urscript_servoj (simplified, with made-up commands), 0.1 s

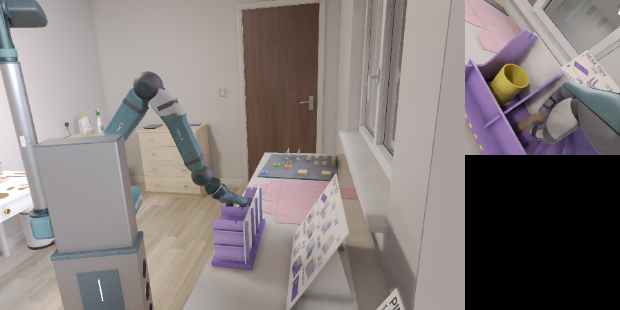R joints 98 30 130 -23 -7, 7 -484 89, -9 -9 -99, -3 -100 9, 17, tips 15 25 124, 15 70 126, 7 43 66. Torso joints 649. Base. Camera -1086 -393 669, 96 -7 -28, -8 -100 -5
servoj([1.7021, 0.5216, 2.2769, -0.3961, -0.1242])
rq_move(210)
set_thumb([0.015, 0.025, 0.124])
set_index([0.015, 0.070, 0.126])
set_middle([0.007, 0.043, 0.066])
set_torso([0.649])
set_base([0.000, 0.000, 0.0000])

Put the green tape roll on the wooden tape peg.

rq_move(207)
set_thumb([0.015, 0.024, 0.124])
set_middle([0.007, 0.044, 0.072])
set_base([0.000, 0.000, -0.0003])
